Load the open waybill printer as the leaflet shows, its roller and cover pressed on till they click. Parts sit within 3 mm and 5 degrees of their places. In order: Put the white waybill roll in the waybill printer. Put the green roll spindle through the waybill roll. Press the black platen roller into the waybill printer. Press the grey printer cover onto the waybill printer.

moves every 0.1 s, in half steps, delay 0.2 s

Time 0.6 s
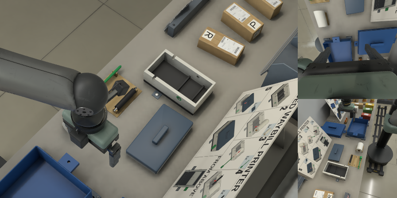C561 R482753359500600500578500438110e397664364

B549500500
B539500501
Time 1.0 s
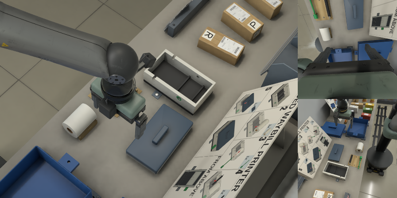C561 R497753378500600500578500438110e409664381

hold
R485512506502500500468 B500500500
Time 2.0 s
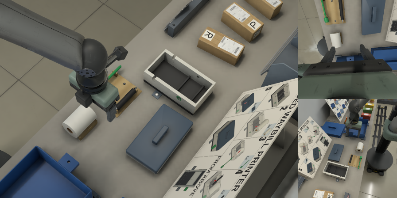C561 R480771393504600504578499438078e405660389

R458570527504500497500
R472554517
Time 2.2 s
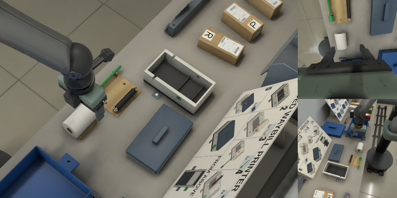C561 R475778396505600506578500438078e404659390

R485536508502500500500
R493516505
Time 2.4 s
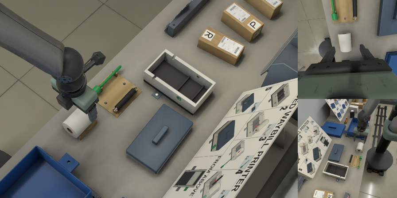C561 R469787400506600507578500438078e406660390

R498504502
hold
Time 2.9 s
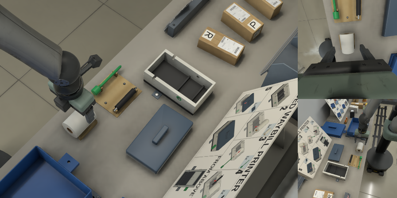C561 R468790401506599508578500438078e408661390

R500560500
R500562500
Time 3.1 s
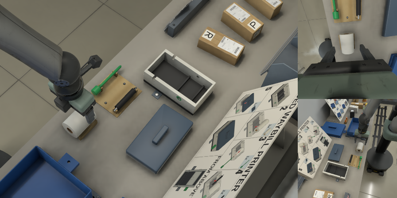C561 R468791401507599508578500438078e410662390

R500550500
R500532502
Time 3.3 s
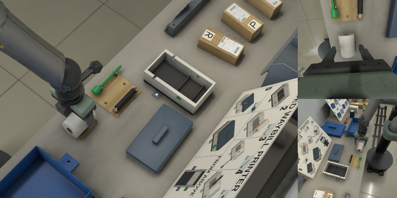C561 R468797401506599508578500438073e415665390

R500516500
hold
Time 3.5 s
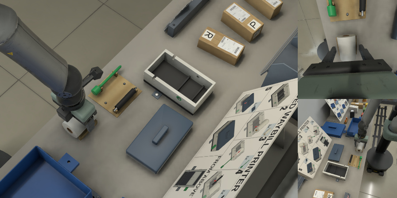C561 R468804401506599508578500438073e420668389

hold
R500498500502500500460
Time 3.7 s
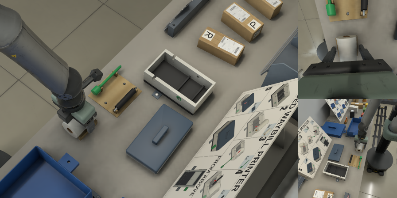C561 R468807401506599508578500438073e421669389

R500500500502500500460
R500500500500500500460
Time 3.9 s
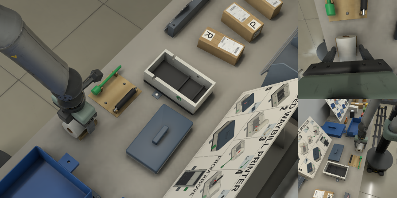C561 R468807401506599508578500438073e421669389

R500500500500500500490
R500500500500500500490
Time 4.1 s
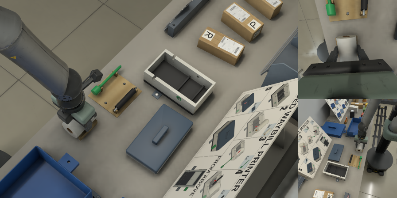C561 R468807401507599509578500438055e421669389

R500500500500500500490
hold
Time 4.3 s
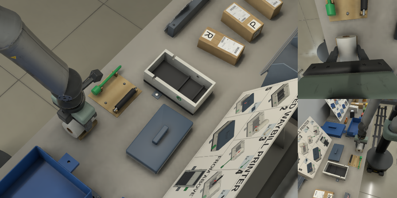C561 R468807401506599509578500438055e421669389

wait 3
R500478500
R504452501500500498500
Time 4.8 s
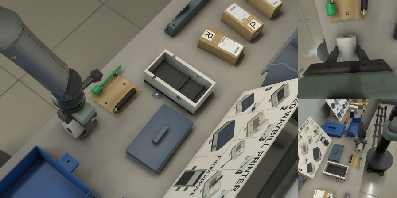C561 R468807401506599509578500438055e421669389

R517428505498500498500
R538420512498500498500
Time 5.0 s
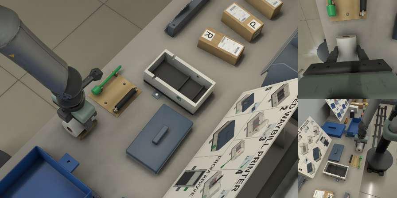C561 R468804401507599509578500438055e420668389

R567440524
R590470534500500498500
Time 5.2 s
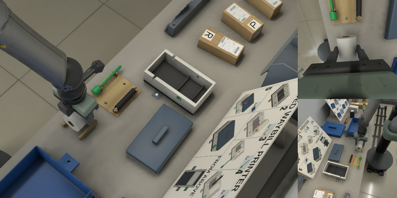C561 R471795402507599508578499438055e414665390

R603492538498500498500
R606500540
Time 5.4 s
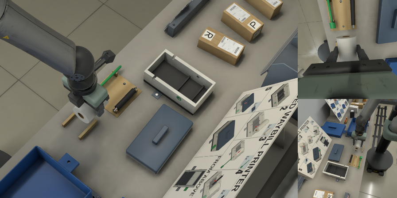C561 R476790404508599507578498438055e413664392

R606502540499500496500
R605502538499500496500
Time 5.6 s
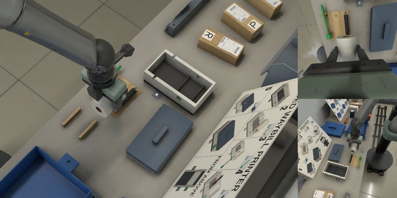C561 R490789409508599506578498438055e419667394

R604500540
R606502540497500496500
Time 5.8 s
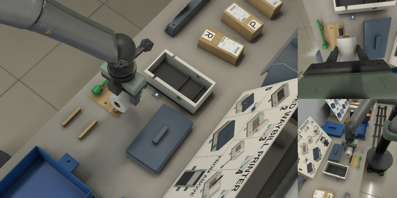C561 R502789413509599506578497438055e426672396

R605500538
R603500538
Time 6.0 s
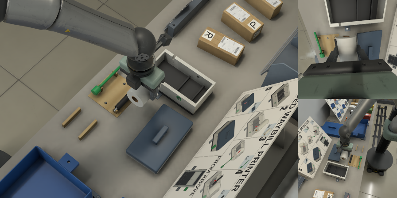C561 R511790417509599506578497438055e433679399

R599502537499500496500
R589500535
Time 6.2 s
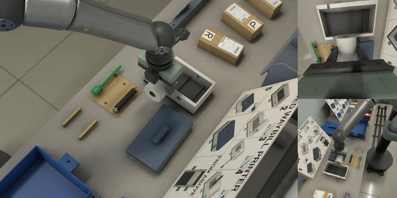C561 R523790421510599505578495438055e440686402

R565498526
R543500513
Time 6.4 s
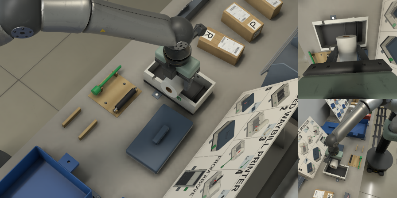C561 R534790425510599504578495438055e446695405

R521500507
hold
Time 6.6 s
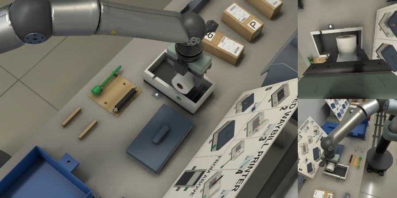C561 R542790428511599504578494438055e451703407

hold
hold
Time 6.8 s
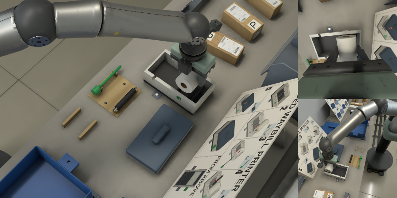C561 R544790429511599504578494438055e452707408

R500518498
R500538498500500498500
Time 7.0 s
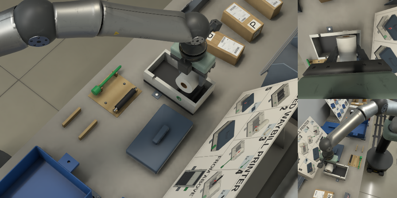C561 R544790429512599504578494438055e452707408

R500550498
R498548500
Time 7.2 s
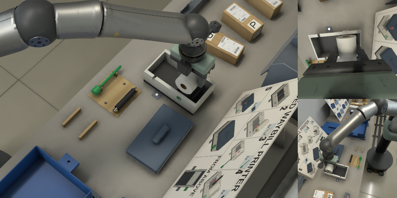C561 R544792429512599505578494438055e453707408

R500540500
R500526500
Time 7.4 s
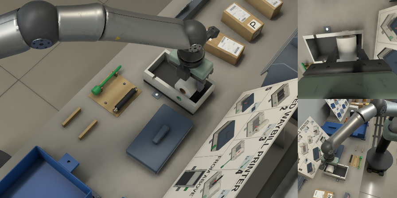C561 R544799429512599504578493438055e453709408

R500512500
hold
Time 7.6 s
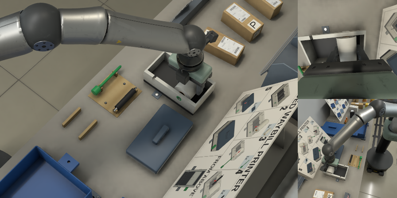C561 R544802429512599504578493438055e454711408

R500498500
hold
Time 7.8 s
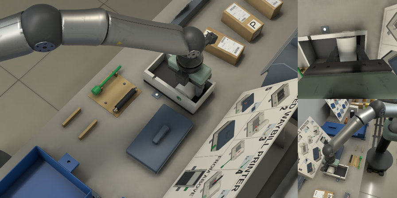C561 R544804429512599504578493438055e455712408

R500500500500500500513
hold
hold
